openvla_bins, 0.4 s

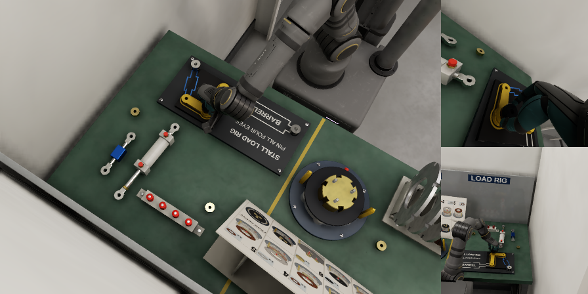R -38 -112 1102, -4 33 94, -54 -80 26, 17, tips 14 19 105, 12 60 105, 5 37 59. Base. Camera 1066, 4 -33 -94

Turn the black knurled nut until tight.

128 128 128 128 128 128 37 113 134 128 142 122 128 128 128 128 128 128 128
